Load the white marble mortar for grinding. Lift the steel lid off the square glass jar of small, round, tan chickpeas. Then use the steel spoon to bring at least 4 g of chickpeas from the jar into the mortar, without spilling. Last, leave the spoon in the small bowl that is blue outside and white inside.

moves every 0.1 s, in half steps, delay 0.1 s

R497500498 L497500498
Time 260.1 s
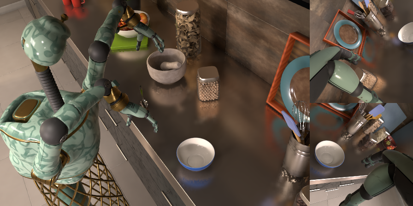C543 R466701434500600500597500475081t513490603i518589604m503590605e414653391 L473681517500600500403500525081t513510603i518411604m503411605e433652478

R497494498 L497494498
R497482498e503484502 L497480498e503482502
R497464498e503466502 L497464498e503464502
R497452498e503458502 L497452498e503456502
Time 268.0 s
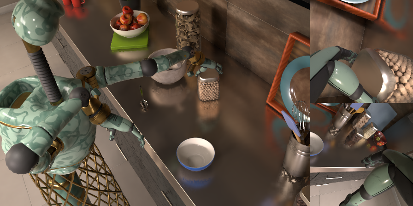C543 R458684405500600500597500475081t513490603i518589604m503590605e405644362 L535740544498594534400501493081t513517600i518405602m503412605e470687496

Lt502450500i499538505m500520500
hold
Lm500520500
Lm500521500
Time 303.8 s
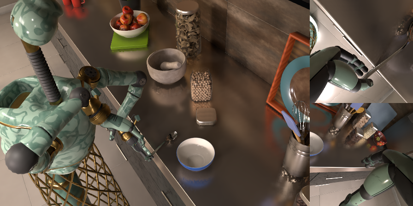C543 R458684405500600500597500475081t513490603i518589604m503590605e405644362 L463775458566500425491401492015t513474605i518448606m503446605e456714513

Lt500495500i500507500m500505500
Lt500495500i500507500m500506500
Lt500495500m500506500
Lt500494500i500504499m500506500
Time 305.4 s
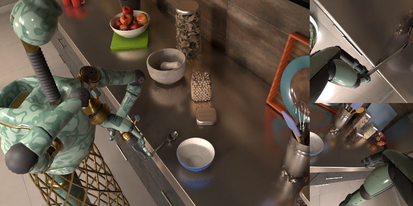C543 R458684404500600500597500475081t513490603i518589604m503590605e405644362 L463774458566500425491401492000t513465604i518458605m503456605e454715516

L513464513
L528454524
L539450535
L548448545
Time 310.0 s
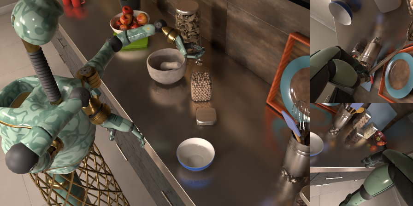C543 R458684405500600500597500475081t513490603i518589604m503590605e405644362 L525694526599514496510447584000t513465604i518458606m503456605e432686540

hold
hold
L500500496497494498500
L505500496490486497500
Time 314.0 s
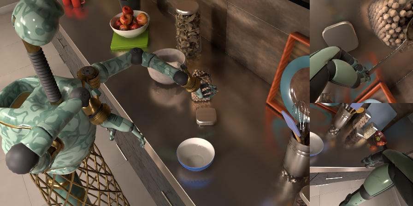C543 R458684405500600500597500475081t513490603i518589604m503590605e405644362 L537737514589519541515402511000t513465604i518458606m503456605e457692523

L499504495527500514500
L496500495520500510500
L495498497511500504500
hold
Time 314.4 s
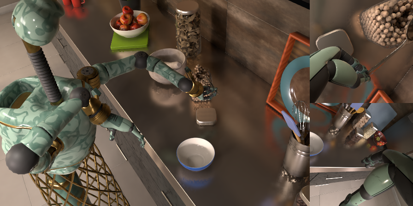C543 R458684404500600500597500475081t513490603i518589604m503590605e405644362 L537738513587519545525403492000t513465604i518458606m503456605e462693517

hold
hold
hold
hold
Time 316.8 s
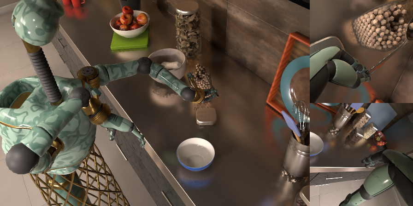C543 R458684405500600500597500475081t513490603i518589604m503590605e405644362 L537742515586514549530408474000t513465604i518458606m503456605e465696511

hold
hold
hold
hold
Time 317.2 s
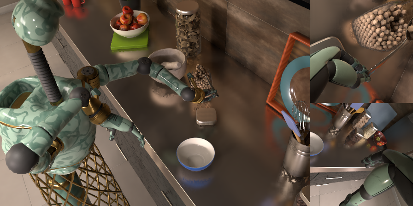C543 R458684405500600500597500475081t513490603i518589604m503590605e405644362 L537743515586515549530408474000t513465604i518458606m503456605e465696511

L494496499
L490492501
L485488505
L479484511
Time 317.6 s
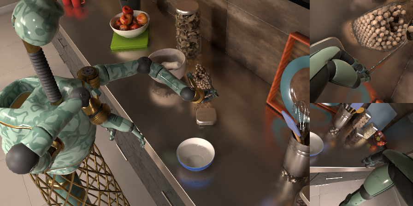C543 R458684405500600500597500475081t513490603i518589604m503590605e405644362 L537742515586515549530408474000t513465604i518458606m503456605e464695511

L472476516501502498500
L465470519
L454464526498502499500e470490545
L443460533
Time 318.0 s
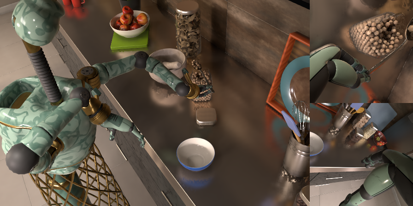C543 R458684405500600500597500475081t513490603i518589604m503590605e405644362 L532737518587514548529408474000t513465604i518458606m503456605e460692518

L429464541498502499500
L420472547497504498500
L412486552497504498500
L409498555497504498500
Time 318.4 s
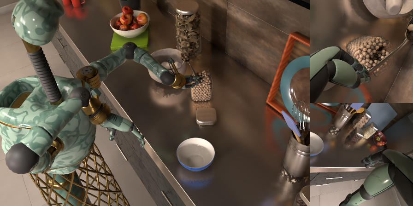C543 R458684405500600500597500475081t513490603i518589604m503590605e405644362 L517730527588514545528407476000t513465604i518458606m503456605e447689533

L411514554
L416526550498502499500
L429536541498504499500
L440540534498502499500
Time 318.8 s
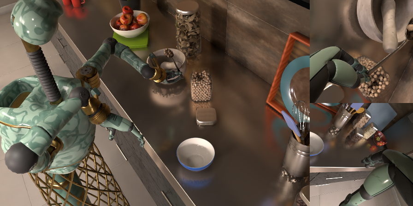C543 R458684405500600500597500475081t513490603i518589604m503590605e405644362 L498733539589514543526406477000t513465604i518458606m503456605e425689542

L453540528497502501500
L462534521
L473524514
L480516509500500500500t507460471i496534475e492494502
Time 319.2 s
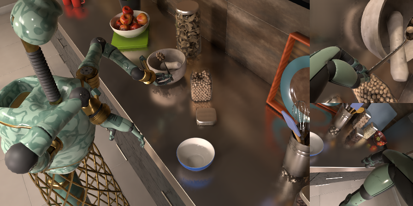C543 R458684405500600500597500475081t513490603i518589604m503590605e405644362 L488741546590514540525406478000t513465604i518458606m503457605e414688544

L485510505e496494502
L491506504e500496500
L495502501
hold
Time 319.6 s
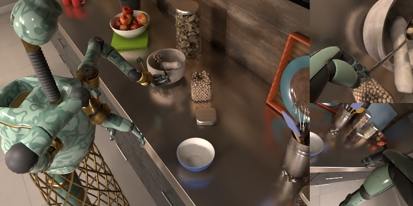C543 R458684405500600500597500475081t513490603i518589604m503590605e405644362 L485744547590514540525406478000t513465604i518458606m503457605e413687544

hold
hold
hold
hold
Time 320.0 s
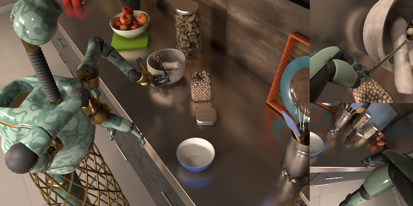C543 R458684405500600500597500475081t513490603i518589604m503590605e405644362 L485744547590515540525406479000t513465604i518458606m503457605e413687544

L498498499
hold
hold
hold
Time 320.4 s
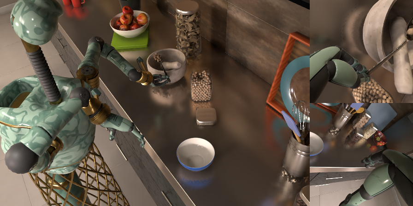C543 R458684405500600500597500475081t513490603i518589604m503590605e405644362 L485744548590515540525406479000t513465604i518458606m503456605e413687544

L498496496493500496500
L499490495484500492500
L500486493475500492500
L500484493471500490500
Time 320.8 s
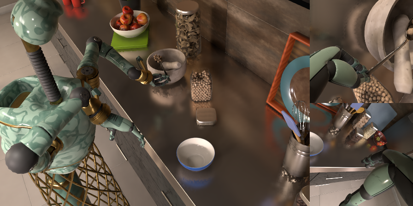C543 R458684405500600500597500475081t513490603i518589604m503590605e405644362 L486743547591515539522403487000t513465604i518458606m503456605e411687544

L499482495468500488500
L498480496468502488500
L496478500468502488500
L496478502468500488500
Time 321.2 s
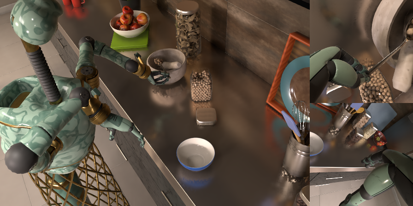C543 R458684405500600500597500475081t513490603i518589604m503590605e405644362 L486739546592516535513401511000t513465604i518458606m503457605e403686543

L495476504468500488500
L495474504468500488500
L495476504474500489500i496535474
L494480506479500492500e514444492
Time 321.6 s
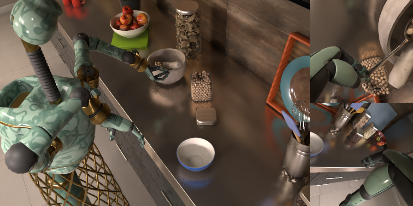C543 R458684405500600500597500475081t513490603i518589604m503590605e405644362 L485734547594516531504406535000t513465604i518458606m503457605e399680541

L491484506483500494500e538422488
L494484510484498492500e561412481
L497482510480498490500e575420473
L495482509478500489500e563448477
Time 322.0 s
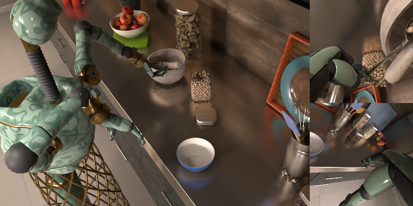C543 R458684405500600500597500475081t513490603i518589604m503590605e405644362 L485730550594515530499412548000t513465604i518458606m503456605e405664538

L491480511476502490500
L487474518471502490500
L483472525468500488500
L483472527466500487500
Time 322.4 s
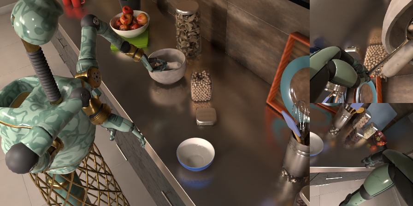C543 R458684405500600500597500475081t513490603i518589604m503590605e405644362 L484725553596513526493424565000t513465604i518458606m503456605e415656534

L485474528468500488500
L487474529468500488500
L486474531468500488500
L485478533468500488500
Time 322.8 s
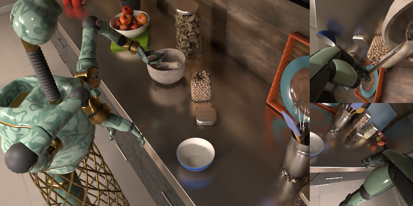C543 R458684405500600500597500475081t513490603i518589604m503590605e405644362 L481719560597510523486444582000t513465604i518458605m503456605e416659536

L485482528471500487500
L487484522476500490500
L492490514485500493500
L495496504
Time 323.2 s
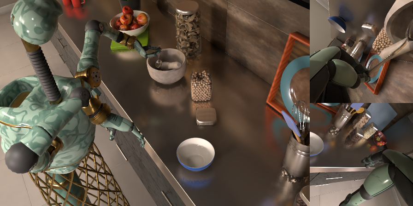C543 R458684405500600500597500475081t513490603i518589604m503590605e405644362 L478716566597508521483463591000t513465604i518458605m503456605e416665539

hold
hold
hold
hold
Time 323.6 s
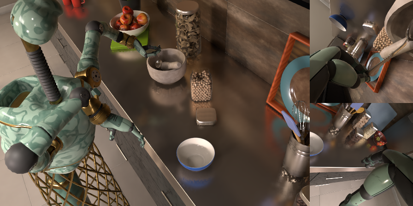C543 R458684405500600500597500475081t513490603i518589604m503590605e405644362 L478715566598507521483464592000t513465604i518458605m503456605e416666540

hold
hold
hold
L500484488508498502500
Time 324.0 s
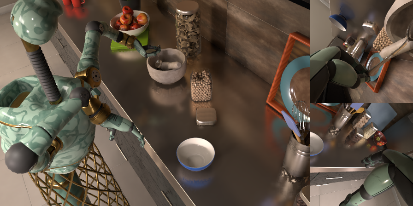C543 R458684405500600500597500475081t513490603i518589604m503590605e405644362 L478715567597507521483464592000t513465604i518458605m503456605e416666540

L505468477517498506500
L510456464525500508500e500436465
L515454453530500511500
L522468441534500513500
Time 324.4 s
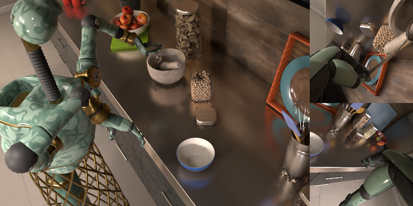C543 R458684405500600500597500475081t513490603i518589604m503590605e405644362 L480709561597509523484450585000t513465604i518458605m503456605e415657535

L528486435535500512500
L531504433535502512500
L532516431535502512500
L533518429535502512500
